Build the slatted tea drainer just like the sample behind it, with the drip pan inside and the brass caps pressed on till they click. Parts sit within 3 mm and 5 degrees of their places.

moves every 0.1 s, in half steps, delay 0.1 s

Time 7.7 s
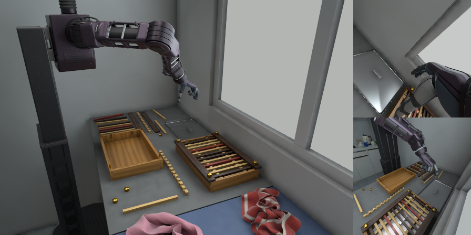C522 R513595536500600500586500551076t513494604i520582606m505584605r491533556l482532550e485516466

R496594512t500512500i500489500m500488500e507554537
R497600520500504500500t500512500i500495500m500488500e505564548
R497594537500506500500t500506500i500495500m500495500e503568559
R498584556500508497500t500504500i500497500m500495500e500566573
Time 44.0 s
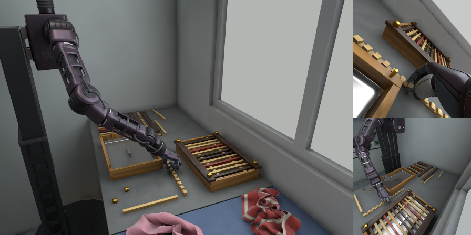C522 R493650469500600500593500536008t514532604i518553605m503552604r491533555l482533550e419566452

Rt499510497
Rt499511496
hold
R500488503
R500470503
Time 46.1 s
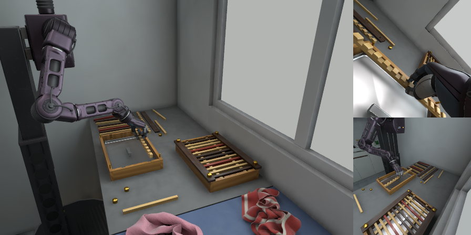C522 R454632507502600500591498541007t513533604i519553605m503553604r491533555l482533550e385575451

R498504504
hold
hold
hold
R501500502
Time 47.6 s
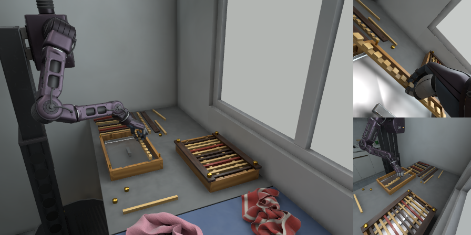C522 R454634508501600501591499542007t513533604i519553605m503553604r491533555l482533550e385576452

R497514500489504481500
R496520501491504484500
R495518503495502493500
R499516506
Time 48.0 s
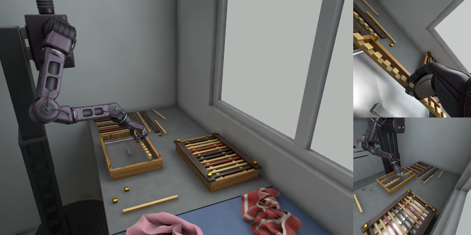C522 R454636507510599496591493540007t513533604i519554605m503553604r491533555l482533550e380578456

R500512507
R499512506
R498514504
R498516501503500500500
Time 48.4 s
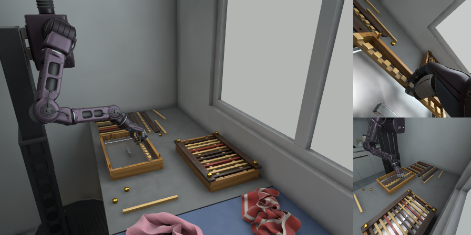C522 R453639508510599495591493540007t513533604i519554605m503553604r491533555l482533550e379580458

R501518502
R502518499503500500500
R501516502503500500500
R501510502
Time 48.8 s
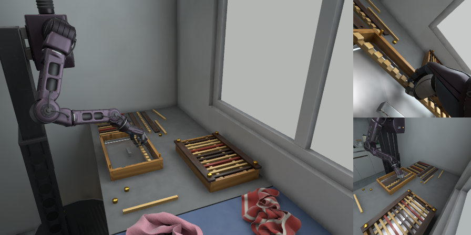C522 R453642508510599497591492540007t513533604i519553605m503553604r491533555l482533550e379580459

R500504503
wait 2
R501502502t500505498i500498499m500498499
Rt500499500i500499500m500499500
Rt500498500i500502500m500502500
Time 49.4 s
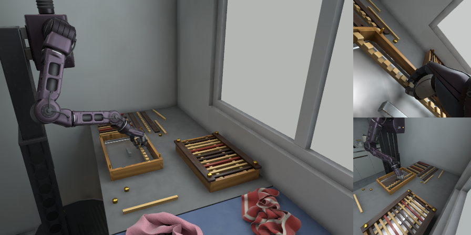C522 R453644508510600498591492540009t513532604i519554605m503553604r491533555l482533550e379580459

Rt500496500i500505500m500505500
Rt500490500i500507500m500507500
Rt500490500i501505501m501506501
R500498503i501500500m502500501
Rt500497500i501498500
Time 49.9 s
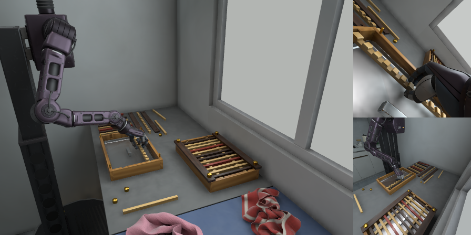C522 R454644508510600498591492540023t513524604i519560605m503559605r491533555l482533550e379580459

hold
Rm501499500
R501490502500500503500
R501472502497500510500
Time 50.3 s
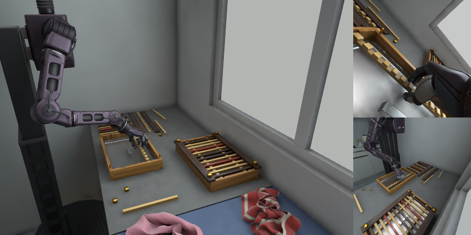C522 R454644508510600498591492540024t512521604i520558605m505557605r491533555l482533550e379580459

R504448512493500515500
R509426530492502520500
R516418554492502520500
R524420579494502519500
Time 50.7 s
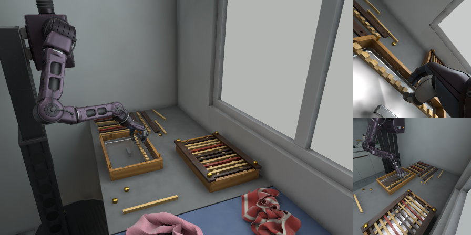C522 R454635510501600495592501539024t512521604i520558605m505557605r491533555l482533550e385579457

R524436586496500515500
R520452584498500511500e573520561
R515464580499500508500e621474512
R511472578e674428483
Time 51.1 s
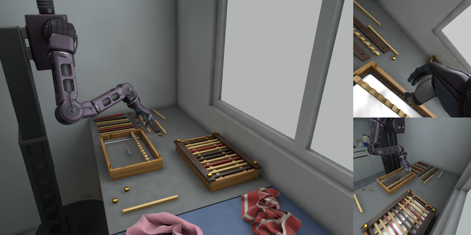C522 R458622525490599492591512539024t512521604i520558605m505557605r491533555l482533550e399584468

R508480580500502503500e690404496
R502488589e667408536
R494496602504502499500e632426573
R484504609505502497500e599446594
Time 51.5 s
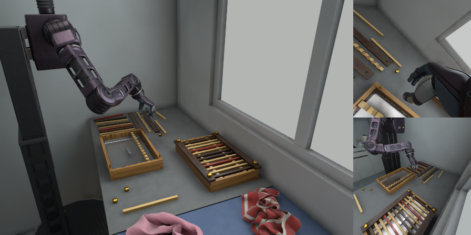C522 R460617542488599491591514538024t512521604i520558605m505557605r491533555l482533550e432570469

R476512612507502493500e569466608
R470518614507502490500e546480617
R465526610508502487500e521492617
R463532607508500487500e502502614
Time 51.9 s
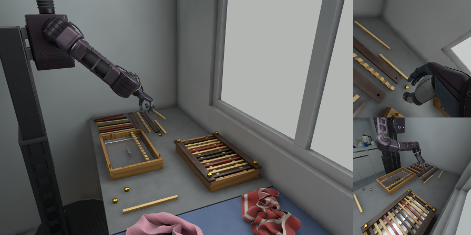C522 R457619563493600495593508537024t512521604i520558605m505557605r491533555l482533550e447562490

R462536603508500487500e482516606
R463538597508500487500e465528596
R466542587506502488500e452532585
R469548578505502489500e447530577
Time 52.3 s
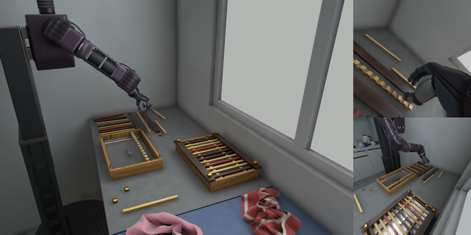C522 R451626584502600500593498537024t512521604i520558605m505557605r491533555l482533550e445565512

R474554567506500491500e445528568
R476558553504500492500e445526558
R486554532504500495500e454520539
R492546516e467516523
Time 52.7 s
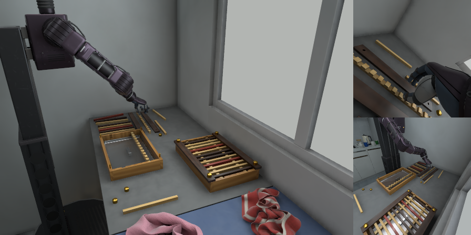C522 R446637598508600503593491536024t512521604i520558605m505557605r491533555l482533550e435570526

R498528504
hold
hold
hold
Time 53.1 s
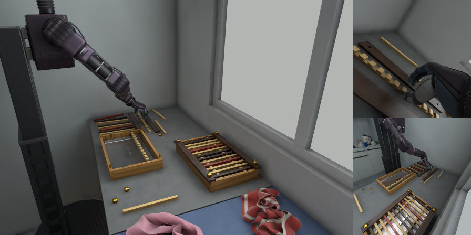C522 R445643600509599504593490536024t512521604i520558605m505557605r491533555l482533550e430572529

hold
hold
R496498501
hold
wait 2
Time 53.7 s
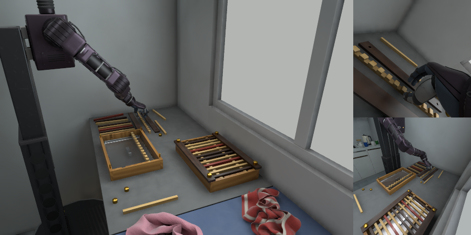C522 R445643600509599504593490536024t512521604i520558605m505557605r491533555l482533550e430572529

R498510501
R497518500499500498500t501505499i500499500m500497499
R497526500t500501500i500498500m500499500
R498526501t500504499i500499500m500498499
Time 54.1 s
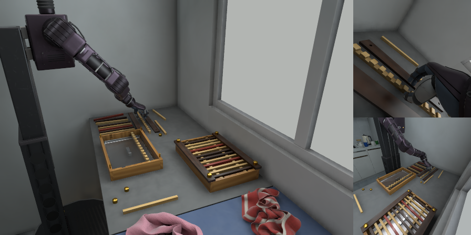C522 R445645600510599504593490536021t513523604i520557605m505556605r491533555l482533550e429573530

R498526501t500507498i500497499m500497499r500501498l500500498
R498520501t500501500i500499500m500499500r500501500l501500500
R500512500t500503500i500498500m500498500r500500499l500500499
Rt500495502i500501501m500502501r500500501l500500501
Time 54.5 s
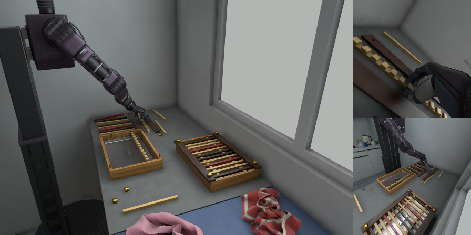C522 R445650600510599503593490536015t513527603i520555605m505554604r491534554l482533549e426574532

Rt500496501r500500501
hold
hold
hold
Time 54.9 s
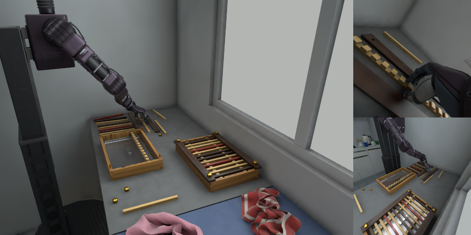C522 R445650600510599503593490536020t513523604i520556605m505556605r491534555l482533550e425574532

Rt500502500i499499500m499498500
Rt500506500i499495499m499495498
Ri499495499m499495498
Rt500506500i499495499m499495498
Rt501507499i499495499m499496499
Rt501508499m499496499
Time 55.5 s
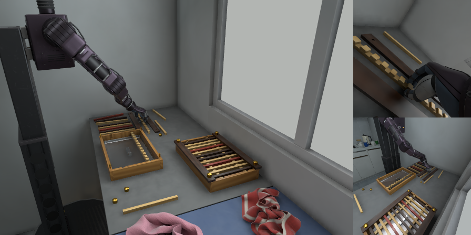C522 R445650600510599503593490536011t513528605i519551605m504551603r491534555l482533550e426574532

Rt501510497i500495498m499496498
Ri500495498m500495497
Rt500510497
Rt500511497m500496498
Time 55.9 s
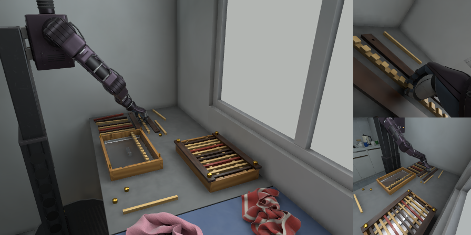C522 R445650600510599503593490536007t513530605i519550604m503549603r491534555l482533550e426574532

Rt499511497m500497499
hold
hold
R500482500500500503500
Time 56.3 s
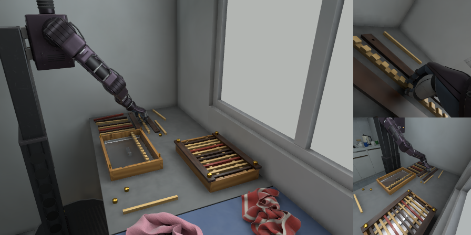C522 R445650600510599503593490536007t512530605i519551604m503549603r491534555l482533550e426574532

R500460500497500507500
R503430493495500511500e552474476
R503412480493498515500e565464464
R509406457493496517500e574460443
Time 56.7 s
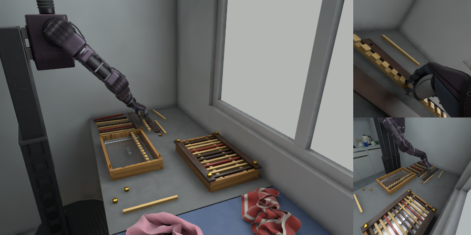C522 R445643600506600502593494536007t512530605i519551604m503550603r491534555l482533550e431572529

R512414433493492517500
R514430412493490515500
R515446399494488512500
R516462391494488512500e543464391
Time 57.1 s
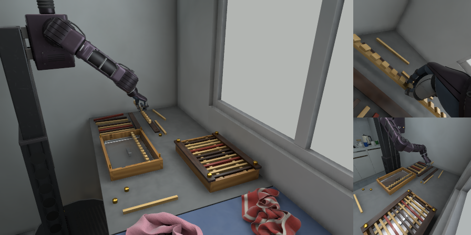C522 R447626588495600498591505540007t512530605i519551604m503550603r491534555l482533550e444565515

R515474386494488509500e535460387
R513484383496490508500e523460386
R509488384495490506500e513462386
R503490383496492505500e500462385
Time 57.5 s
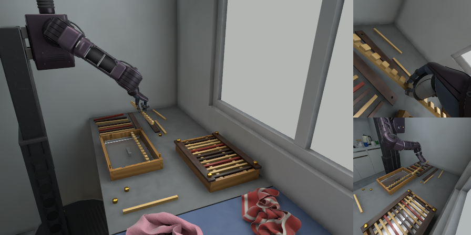C522 R450621566490599494588512547007t512530605i519551604m503550603r491534555l482533550e451558493

R497494385498494501500e489462388
R487498384e479462390
R478500386502500496500e470462391
R469502387504502492500
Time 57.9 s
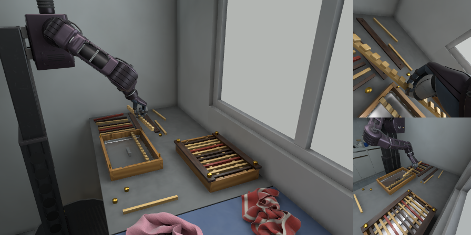C522 R449619542488599492585514550007t512530605i519551604m503550603r491534555l482533550e449550471

R462508390506504491500
R452514394506508488500
R446518399508510484500
R444520407508512484500
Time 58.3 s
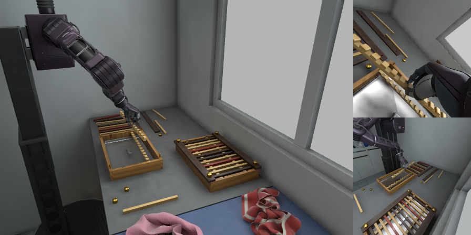C522 R442621520494600497587507548007t512530605i519551604m503550603r491534555l482533550e440544452

R447526415508510484500
R454536425507510485500
R462544436504508488500
R474544460503506493500e488520501
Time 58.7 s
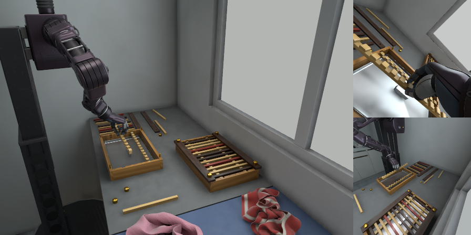C522 R432626503505600502591494542007t512530605i519551604m503550603r491534555l482533550e431542443

R486540480
R497526495
R500510500499500498500
hold
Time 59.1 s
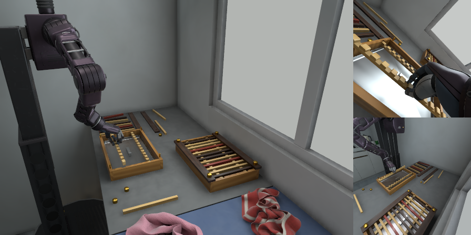C522 R429634497508600504592491539007t512530605i519551604m503550603r491534555l482533550e429546444

hold
hold
R500500503
hold
R501500504
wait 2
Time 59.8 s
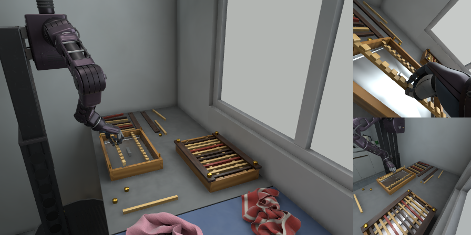C522 R429634497509600503591491539007t512530605i519551604m503550603r491534555l482533550e429547444

hold
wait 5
R500508500496500498500
R500514500493500497500
R500518503493500497500
